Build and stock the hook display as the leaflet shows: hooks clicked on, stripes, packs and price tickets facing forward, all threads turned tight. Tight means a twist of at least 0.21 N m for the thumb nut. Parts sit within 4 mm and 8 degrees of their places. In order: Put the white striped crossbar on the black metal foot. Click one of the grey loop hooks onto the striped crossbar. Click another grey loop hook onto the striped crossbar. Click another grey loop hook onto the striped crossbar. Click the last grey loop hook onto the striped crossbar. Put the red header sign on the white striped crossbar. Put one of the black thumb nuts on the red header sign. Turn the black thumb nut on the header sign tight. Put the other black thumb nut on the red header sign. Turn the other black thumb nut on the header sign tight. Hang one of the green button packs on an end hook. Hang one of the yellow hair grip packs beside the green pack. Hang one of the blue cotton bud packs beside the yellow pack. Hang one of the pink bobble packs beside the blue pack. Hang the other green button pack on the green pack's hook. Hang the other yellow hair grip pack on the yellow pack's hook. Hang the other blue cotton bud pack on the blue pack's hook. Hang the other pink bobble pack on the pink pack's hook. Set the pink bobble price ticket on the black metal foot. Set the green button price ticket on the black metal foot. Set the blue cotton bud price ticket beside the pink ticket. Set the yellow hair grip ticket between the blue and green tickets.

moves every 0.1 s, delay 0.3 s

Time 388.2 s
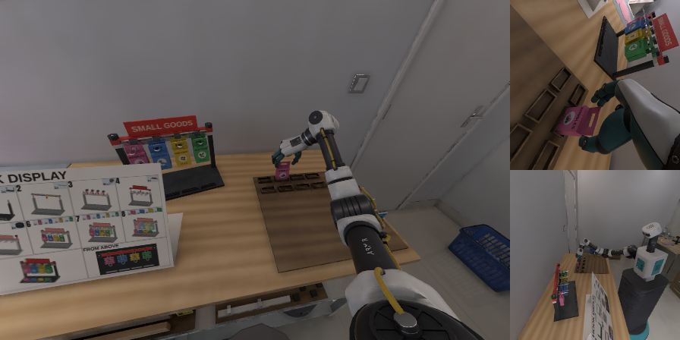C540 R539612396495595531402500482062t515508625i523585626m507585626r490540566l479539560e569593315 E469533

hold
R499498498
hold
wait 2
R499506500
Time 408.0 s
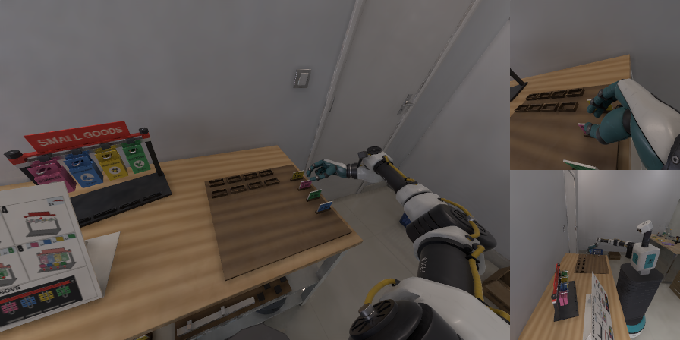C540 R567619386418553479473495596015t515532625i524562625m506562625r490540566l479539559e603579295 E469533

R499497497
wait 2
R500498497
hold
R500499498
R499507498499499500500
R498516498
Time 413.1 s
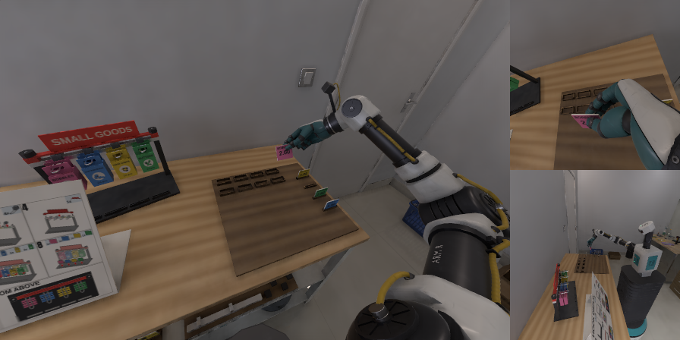C540 R533579374427559466488538592000t515541624i524554625m506554625r490542556l478542551e603568297 E469533

R508501502 B500500509
B500499519
B500500530
B501501540
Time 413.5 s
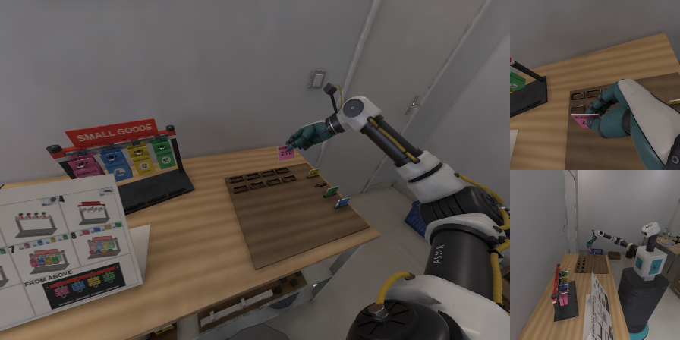C540 R535579376427560467489538592000t515541624i524554625m506554625r490542556l478542551e605567297 E469533

B501502550
B501502557
B502502564
B502502571
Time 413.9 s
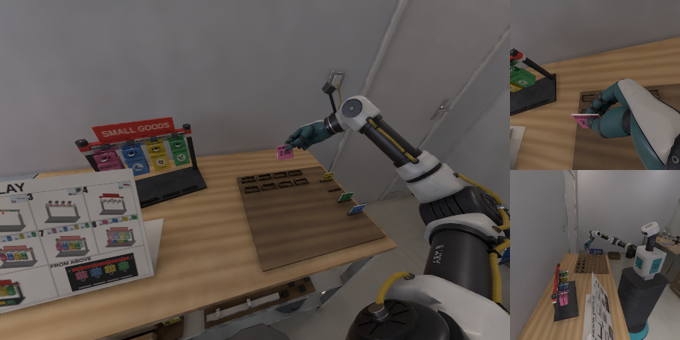C540 R534579375427560467489538592000t515541624i524554625m506554625r490542556l478542551e604567297 E469533

B502503574
B502503577
B501503579
B501503579
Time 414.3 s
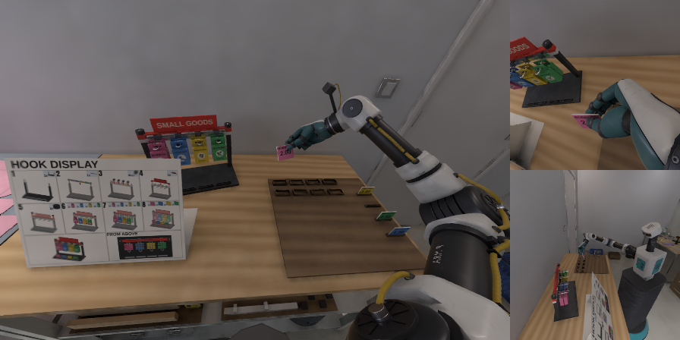C540 R534579375427559467489538592000t515541624i524554625m506554625r490542556l478542551e603567297 E469533

B502502576
B502502574
B502502568
B501502562
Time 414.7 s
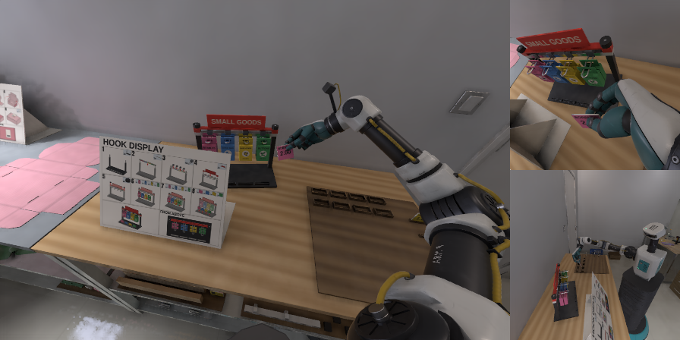C540 R534579375427560467489538592000t515541624i524554625m506554625r490542556l478542551e604567297 E469533

B501502555
B501502546
B501501536
B501501526
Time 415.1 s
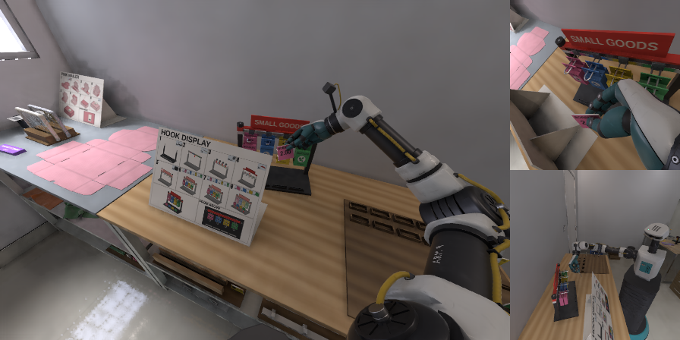C540 R534579375427560467489538592000t515541624i524554625m506554625r490542556l478542551e604567297 E469533

B500501516
hold
hold
hold
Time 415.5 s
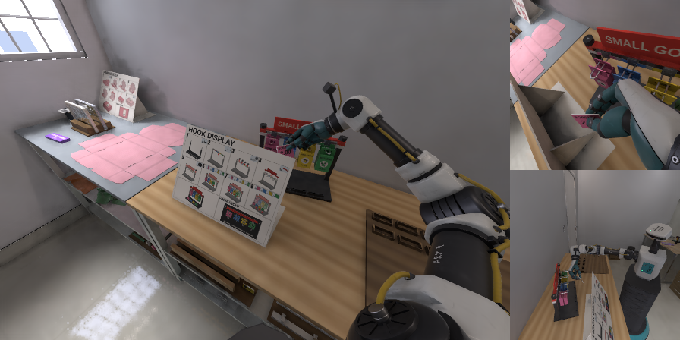C540 R534579375427560467489538592000t515541624i524554625m506554625r490542556l478542551e604567296 E469533

hold
hold
hold
hold
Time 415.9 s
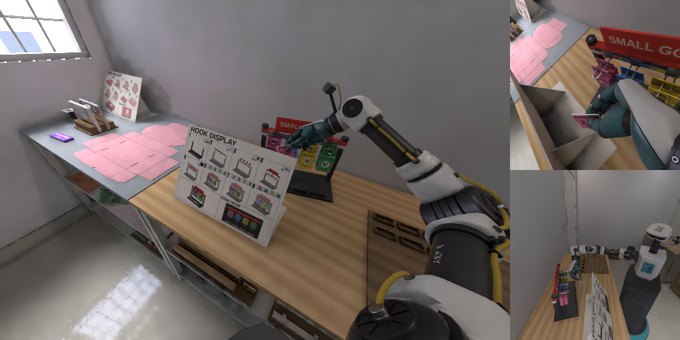C540 R534579375427560467489538592000t515541624i524554625m506554625r490542556l478542551e604567297 E469533

R494501494496503500500
R487506489491506500500
R483513485486510500500
R482521485482512500500
R483532489481514502500
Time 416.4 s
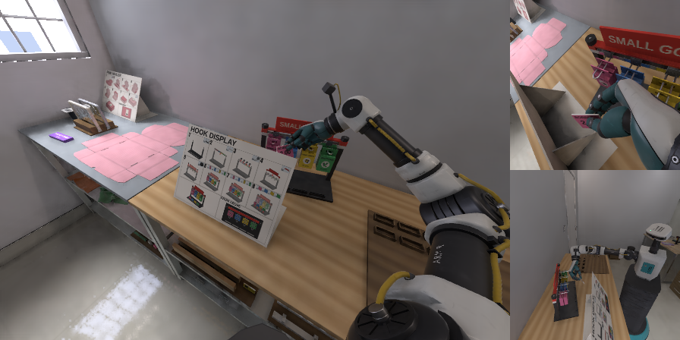C540 R532580374426558466492542590000t515541624i524554625m506554625r490542556l478542551e604567296 E469533

R485543496484515505500
R493550508495513506500
R498552518506510505500
R498546521516509501500
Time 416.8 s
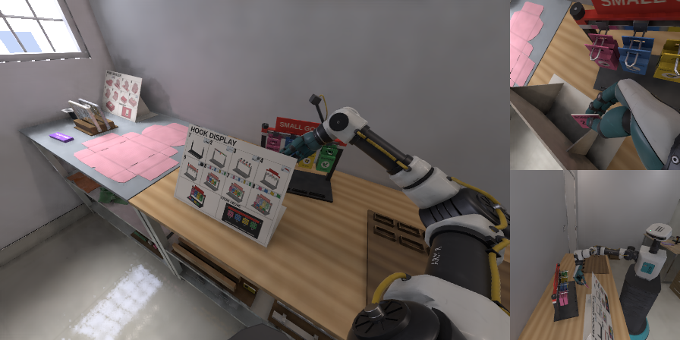C540 R525591369418548467506563577000t515541624i524554625m506554625r490542556l478542551e605569296 E469533

R495537519522508499500
R495523514525507497500
R495512510525507495500
R497503508525507494500
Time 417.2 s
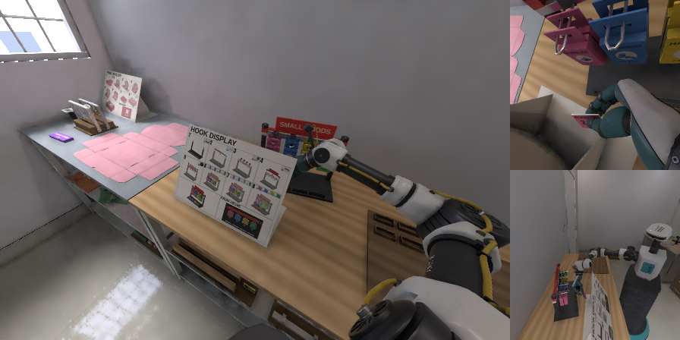C540 R523612377412546485515555582000t515541624i524554625m506554625r490542556l478542551e605579292 E469533

R500498509525507494500
R503496509523506495500
R504496507520506495500
R503500505514504496500
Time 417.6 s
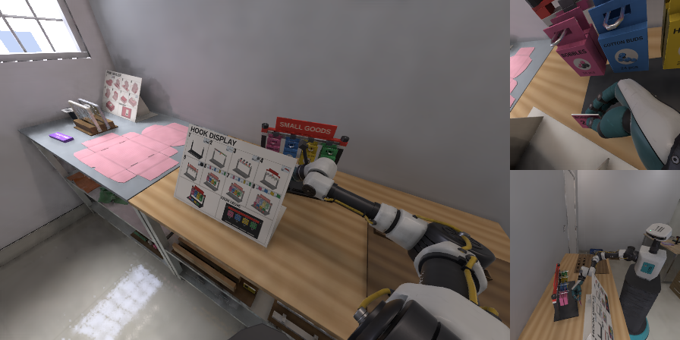C540 R522618383416553510526522594000t515541624i524554625m506554625r490542556l478542551e603593287 E469533

R501507502508502498500
R499510501
R499506500
hold
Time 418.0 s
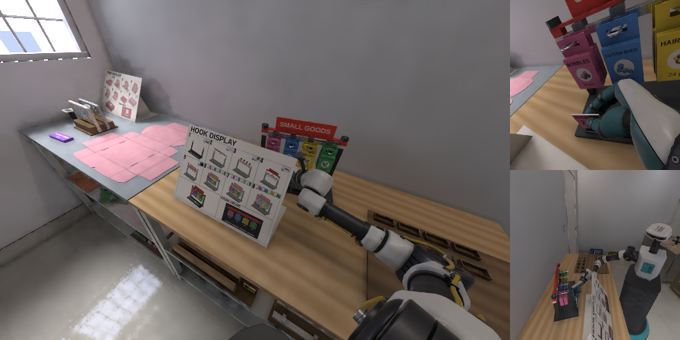C540 R524618387420553528532498595000t515541624i524554625m506554625r490542556l478542551e599604282 E469533

hold
R500502499500500502500
R501505499500500503500
R501505499
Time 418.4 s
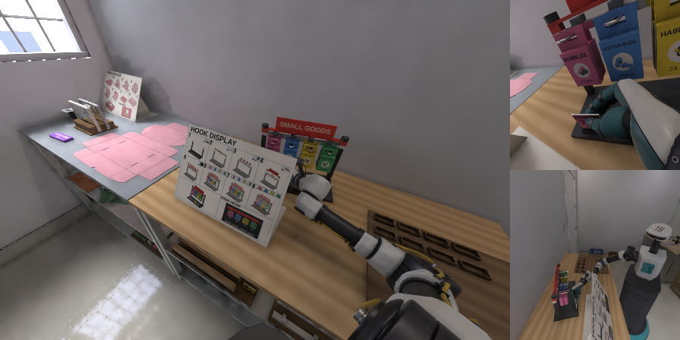C540 R524621387420553530533496594000t515541624i524554625m506554625r490542556l478542551e597607281 E469533

R500503499
R499502499
R499502499
R499504499
